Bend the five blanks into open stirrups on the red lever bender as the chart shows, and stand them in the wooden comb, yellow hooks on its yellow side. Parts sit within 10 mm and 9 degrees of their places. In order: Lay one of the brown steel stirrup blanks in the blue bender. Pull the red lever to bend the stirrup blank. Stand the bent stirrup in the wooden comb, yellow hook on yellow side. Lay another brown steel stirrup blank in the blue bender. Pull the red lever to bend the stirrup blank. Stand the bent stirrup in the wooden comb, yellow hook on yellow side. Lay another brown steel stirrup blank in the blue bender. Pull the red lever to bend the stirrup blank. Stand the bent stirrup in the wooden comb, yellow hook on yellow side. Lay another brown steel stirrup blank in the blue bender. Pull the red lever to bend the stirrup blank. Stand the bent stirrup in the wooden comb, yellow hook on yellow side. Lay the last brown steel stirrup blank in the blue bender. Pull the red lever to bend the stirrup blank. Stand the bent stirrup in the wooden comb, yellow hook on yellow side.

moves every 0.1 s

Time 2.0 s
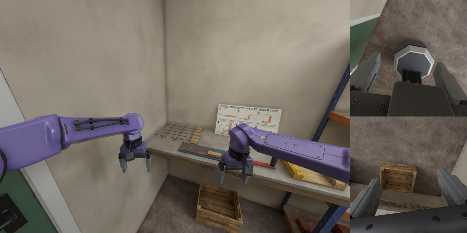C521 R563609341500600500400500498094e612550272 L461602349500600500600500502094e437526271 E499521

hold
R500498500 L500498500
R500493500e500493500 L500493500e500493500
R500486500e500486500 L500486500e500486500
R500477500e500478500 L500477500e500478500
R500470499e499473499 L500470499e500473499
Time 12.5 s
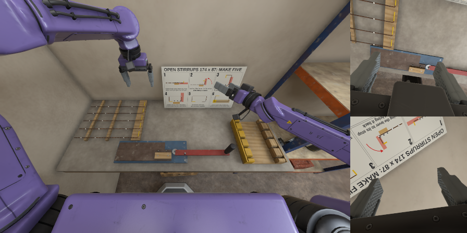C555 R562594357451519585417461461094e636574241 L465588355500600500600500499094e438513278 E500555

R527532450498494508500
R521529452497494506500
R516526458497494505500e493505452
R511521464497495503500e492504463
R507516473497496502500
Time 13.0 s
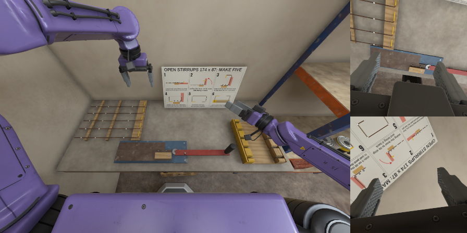C555 R570605339444516581424452456094e634577219 L465588355500600500600500499094e438513278 E500555

R503511482
R502506490
hold
hold
hold
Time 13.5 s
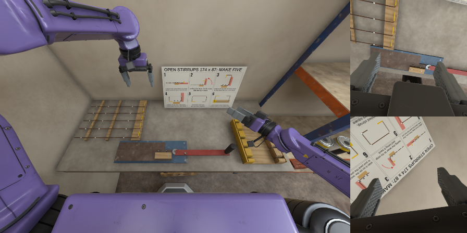C555 R571607334442517579425451456094e633577214 L465588355500600500600500499094e438513278 E500555

hold
R499499500500499500500
R494497499501497501500
R486492497502493501500
R476485493504487502500e502502509
R466480488504480501500e503501514
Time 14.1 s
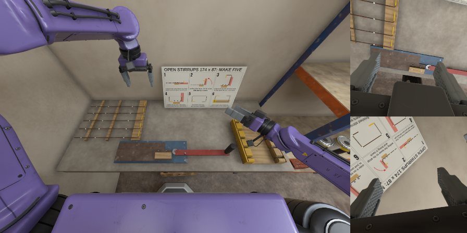C555 R567605333435514574430451448094e633577216 L465588355500600500600500499094e438513278 E500555

R457477480505473500500e504503516
R452478471504467498500e504501522
R450483462502462494500e505500524
R454490454500458488500e504499530
R462500448497457481500e504496531
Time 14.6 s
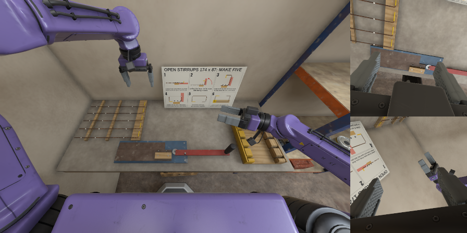C555 R550598322411516543455456422094e635578224 L465588355500600500600500499094e438513278 E500555

R476512447495458473500e503494533
R493523450493461465500e502491534
R512530459493466457500
R530532471495473452500
R545530485497480448500
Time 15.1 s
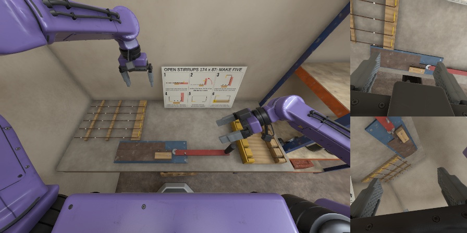C555 R548607303423563491480463409094e636575236 L465588355500600500600500499094e438513278 E500555

R555524499501487447500
R560514510504494448500
R561505518507498451500
R557496522509502457500
R550490523510503464500e495483516
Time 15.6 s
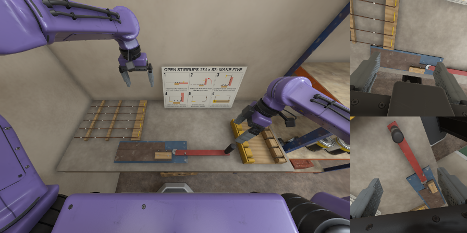C555 R571611307477597492469485406094e635569246 L465588355500600500600500499094e438513278 E500555

R540488520510503472500
R528489515508503480500
R516493509505502488500
R508496504
hold
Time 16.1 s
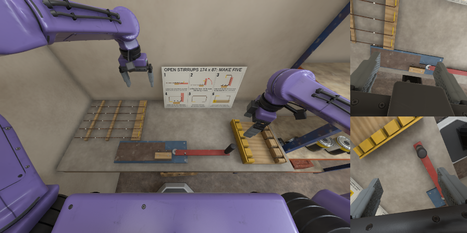C555 R580608311499600500464500407094e635566249 L465588355500600500600500499094e438513278 E500555

hold
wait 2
L500503498499500500500
L501514493497502501500e496504505
L502533483492505503500e490510513
L504554470487509505500e483519522
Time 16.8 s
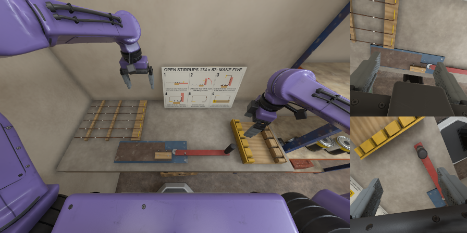C555 R580608312500600500464500407094e635565249 L465592353499600497600501497094e437514279 E500555

L507572456482513507500e476529530
L510583443481519508500e469539536
L514585434483523507500e463549538
L517578430487527504500e458557536
L521567433493528499500e455564531
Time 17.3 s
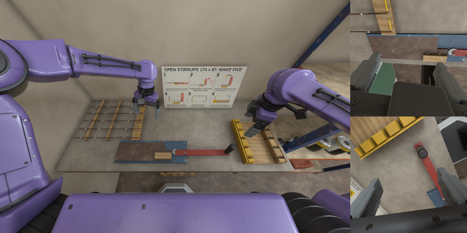C555 R580607311499600500464500407094e635565248 L469623331485596476595508471094e425529292 E500555

L524553441500526495500e454567524
L526539453507522491500e456568516
L526526465512517488500e457563507
L524515477515512486500e462557500
L520506486515508486500e469549496
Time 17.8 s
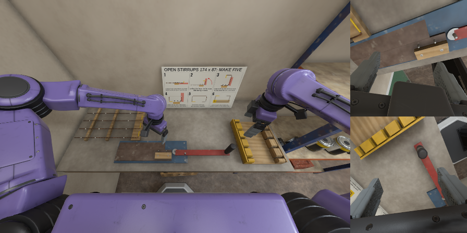C555 R580608311499600500464500407094e635565249 L478639313489599487583502444094e409554299 E500555

L516501493513505488500e475537494
L510498497509502492500e484524495
hold
L502499500503500498500
L501500500
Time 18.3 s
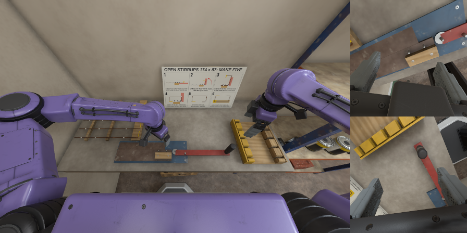C555 R580608311499600500464500407094e635565249 L482639311499600500581500441094e402564298 E500555

hold
hold
hold
R499510496500497499460 L490502501500503500460
R499522493500492499460 L479504503500506500460
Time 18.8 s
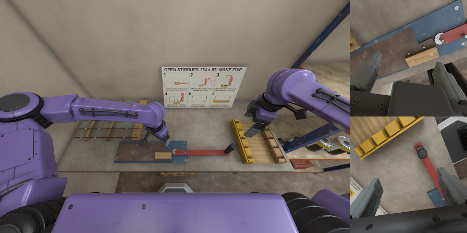C555 R580608311500600500465500406085e635566249 L482639311500600500581500441076e402564297 E500555

R498541486500486499461 L462508506500511500460e467511477
R497554482500482500500 L448510508500515500472e459515467
R496563479499479500500 L437513509499518500500e455517459
R496565479500478500500 L433514509499520500500e455517453
R496561482500482500500 L431514510500520500500
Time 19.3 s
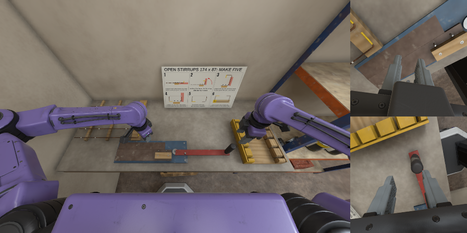C555 R579628305500600499487500401046e636572244 L463643314501600500568500426026e386569285 E500555

R495555487500487500500 L431514510500520501500
R495549492 L431513510500520501500
R494545496 L431513510500520501500
R494540498 L430514511500520501500
R495532499 L430514511500520500500
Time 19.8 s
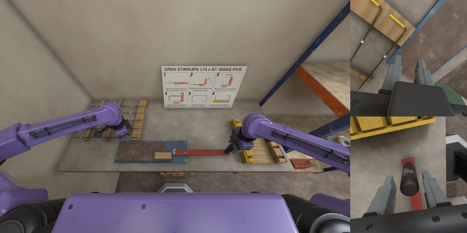C555 R577648302501600499498499400046e636573246 L436648319500600500545500411026e374572266 E500555

R497521499 L431514510500521500500
L431514510500521501500
R499504500 L431514510500521501500
L431514510500520501500
L434513510500519501500
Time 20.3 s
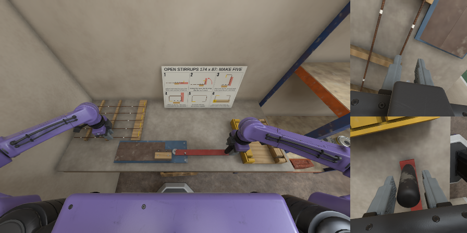C555 R576653302501600499498499400046e635573248 L411653323500600499521499402026e370574253 E500555

L439512509501518500500
L450509507501515500500
L463507505501511500500
L478504503
R501500500 L489502502500503501500
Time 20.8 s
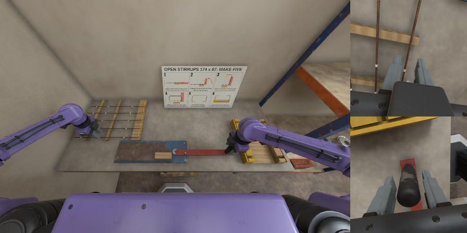C555 R576653302501600500498500400046e635573248 L390657326501600500499500400026e369575250 E500555

hold
hold
L500499500
hold
L500500500
L499506500
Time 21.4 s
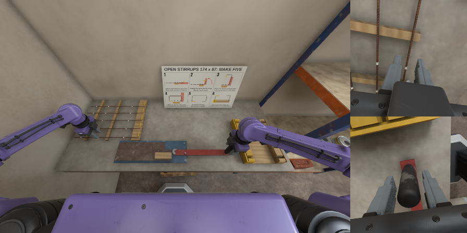C555 R576653302501600500498500400046e635573248 L389657327500600500498500400026e369575250 E500555

L498512499
L498517499
L498519499
L499519499
L499516499
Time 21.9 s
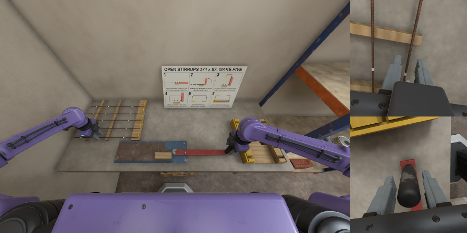C555 R576653302501600500498500400046e635573248 L388664326500600499498499400026e369575252 E500555

L500510500501499500500
L500505500
hold
L500501499500500500500
hold
hold
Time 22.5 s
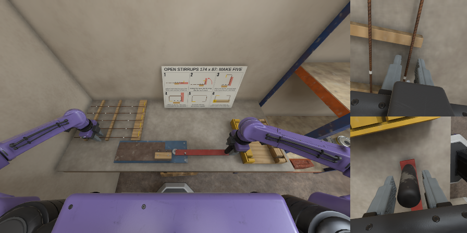C555 R576653302501600500498500400046e635573248 L388666326500600500499500400026e369575252 E500555

L500500500500500500474
hold
hold
hold
L500498500
L500489500
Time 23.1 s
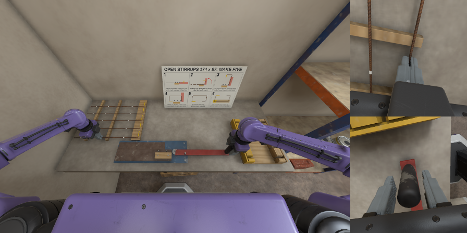C555 R576653302501600499498500400046e635573248 L388666326500600500499500400003e369575252 E500555

L503478499
L518471495
L535471490
L554479485
L564489482
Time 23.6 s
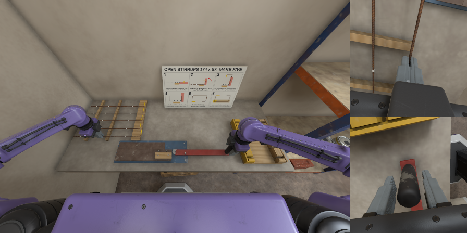C555 R576653302501600499498500400046e635573248 L397657324499600500499500400003e369574249 E500555

L570496481
Re500499500 L572500480e504502520
L573501479e507503525
L573502478
L573501479500501499500
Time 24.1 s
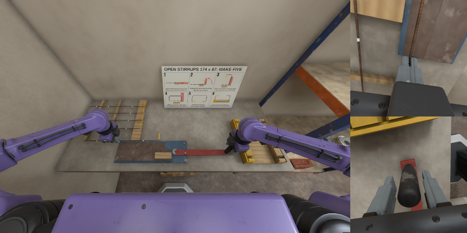C555 R576653302501600500498500400046e635572248 L421656316499600500499500400003e371575257 E500555

L574501479
L574501479
L573502479e527506552
L570504480
L565507481
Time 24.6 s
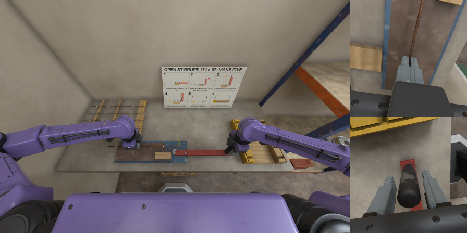C555 R576654302501600499498499400046e635573248 L450657308499600500499500400003e380576276 E500555

L553508484
L539508488
L523506493
L512503497
L504501499
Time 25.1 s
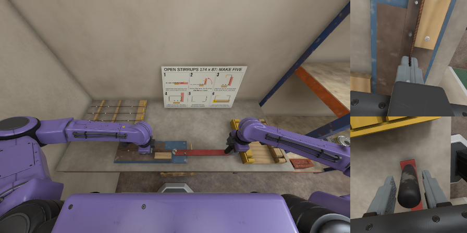C555 R576653302501600500498500400046e635573248 L468660303499600500498500400003e390578288 E500555

hold
hold
L500504500
L501508500e501507500
L500511500
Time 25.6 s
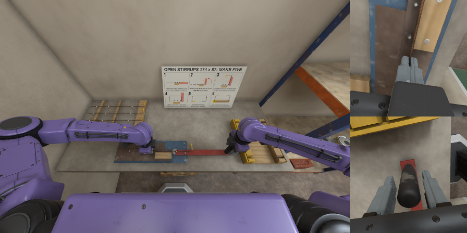C555 R576654302501600500498500400046e635573248 L468661303500600500498500400003e390579289 E500555

L500512500
L500512500
L500512500
L500508500
hold
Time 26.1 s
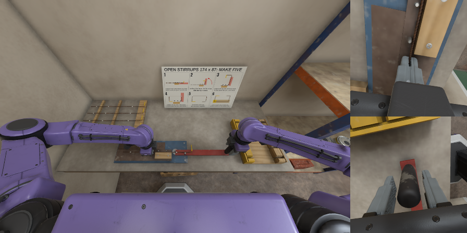C555 R576654302501600500498500400046e635573248 L468666303500600500498500400003e391581289 E500555

hold
hold
hold
R500500500501500500482 L500500500500500500540
R500500502501499500500 L500499500500500500540
R500499512500496499500 L500494500500500500532
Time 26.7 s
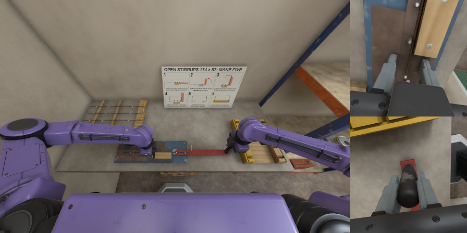C555 R576654302501600500499500400029e635573248 L468666303500600500498500400043e391582289 E500555

R499500526500492498497e494494525 L501487500e499497499
R497500546500486497500e487489544 L503476501500499500500e497490499
R493499563501482496500e479488557 L506469502499498500500
R487499581502479495500 L508473504499493499500
R479499588501477495508 L508484507498488499500
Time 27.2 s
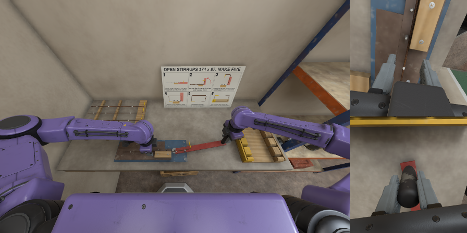C555 R574653321505600501520500402030e630569266 L470656304500600501502501400044e390578292 E500555

R471499588502477495507 L508492507497484498500
R463499583502477495500e451495565 L509496505497482498500
R457499577503477495500e448501559 L510498503498481498500
R450499574503477496500 L511499504498481498500
R444499570504477496500 L512501505498481498500
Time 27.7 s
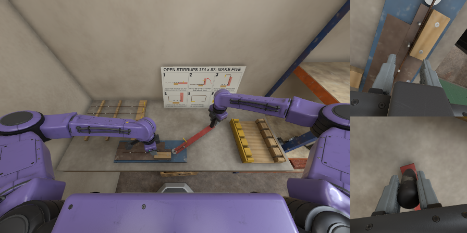C555 R562654348511599505550499413029e612567289 L474654304502600498527498404044e392576293 E500555

R438499565504477496500 L512501505498481498500
R433499560504477496500e436510538 L512501505498481498500
R429499554504477497500e434514533 L513501504498481498500e508502507
R425499547504477497500e434515527 L513501504498482497500
R425499539505477497500e433516521 L513501503498482497500
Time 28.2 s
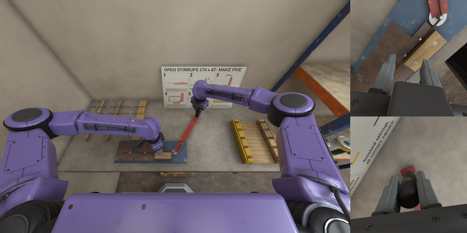C555 R540654369513598514574499433030e589571303 L480655304505600497550495414044e397576296 E500555

R420499534505477497500e430515516 L513500503498481498500
R415499529505477497500e428515511 L512500504498481498500
R410499522505477498500e428514506 L511501504498481498500
R411499515505477498500e430514501 L511501504498481497500
R423499508504481499500 L512500503498481497500
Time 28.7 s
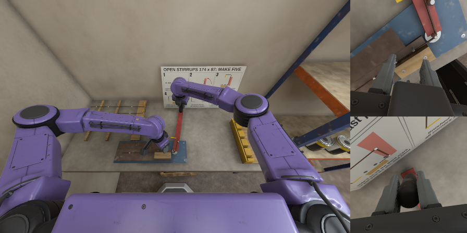C555 R512653379511597523591500459030e563577308 L486654305508600496571491430044e400576298 E500555

R439499502503486499500 L512500503498481498500
R458500499 L512500502498481498500
R475500498501497500500 L511500503499482498500
R498500498500504501500 L511500503499482497500
R519500497498509502500 L511500503499481497500
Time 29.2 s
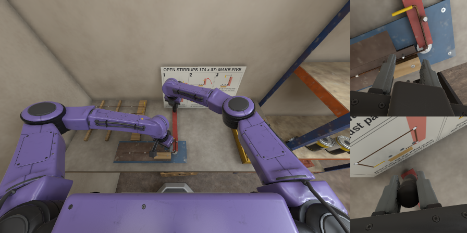C555 R504653379510596526594500466029e554578307 L492654305512599497586488450044e404576300 E500555

R541500494497515502500e540493503 L512500502498481498500e509501506
R560500490496520502500e553492501 L514499502498481498500e511502506
R574500484496522502500 L518499501498481499500e509503505
R578500478496522502500 L519498501499482499500e510502505
R575500472496522502500 L517499500499482498500e511500505
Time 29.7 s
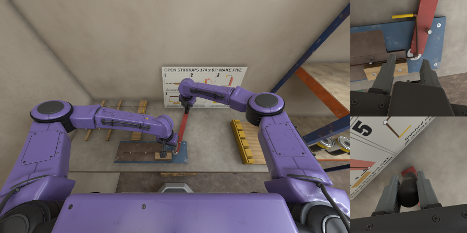C555 R528654374512597519581501442029e574575307 L498654306515599498596485474044e409576302 E500555

R570500467495522503500 L514500501499482498500e510499505
R565500462495522503500 L512500501499483498500e509500504
R562500457495522503500 L510499501499485499500e509498504
R558500452496522503500 L509499500499488499500e507499503
R555500447496523504500 L506500499499491499500
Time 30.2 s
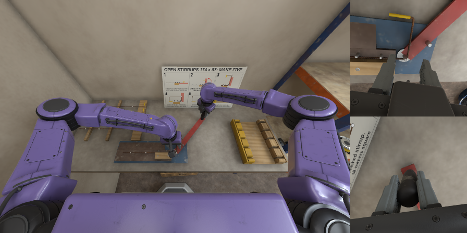C555 R551653360512599511563501422029e599569298 L503654306517599499598483494044e413575304 E500555

R550500443496523504500 L504499500
R546500440496523504500
R541500436497522504500 L503502503
R536500433497522504500 L505505506
R530500430497522505500 L510510510
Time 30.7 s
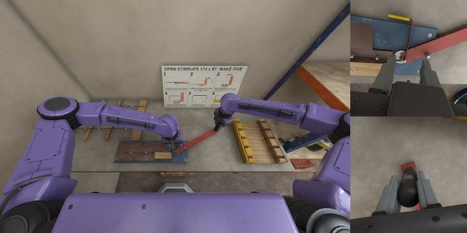C555 R570652334508600504533501406029e620566280 L505654308518598499598482499044e415575304 E500555

R525500428497522505500 L513514514
R519500426498522505500 L511519512
R513500427498521505500 L507522507e511515502
R507500436498518504500 L503523502e506516500
R503500449499514503500 L501521499e503515499
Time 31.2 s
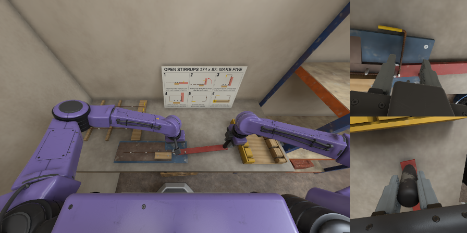C555 R576653308502600501504501400030e633570256 L508662311517598499598483498044e419580306 E500555

R500500467499509502500 L500517500
L501512500
L508506500
L517503500
L530501500e528505506
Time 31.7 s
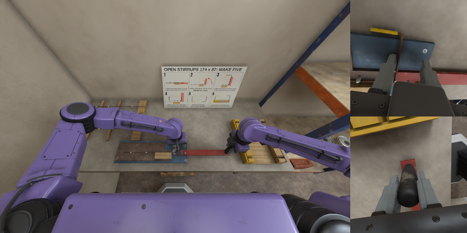C555 R576653302500600501498501400029e635573247 L511666311517598499598483498044e422583306 E500555

L541500499e539506507
L552499499e547508506
L559499499e555508504
L563499500e560507501
L564499499e561507497
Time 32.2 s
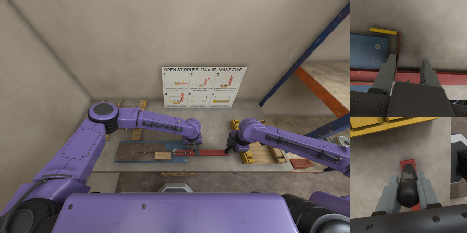C555 R576654302500600500498500400029e635573248 L532667311517599499599483498044e440586308 E500555

L563499499e560507493
L558498499e555507490
L547499499e545507489
L535499499e533505490
L521499500e520504493
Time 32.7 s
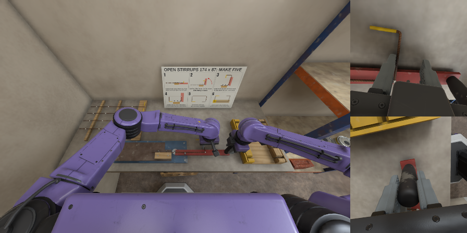C555 R576654302500600500498500400029e635573248 L552667311517599499599483499044e461589304 E500555

Re500502499
hold
L501500500
hold
hold
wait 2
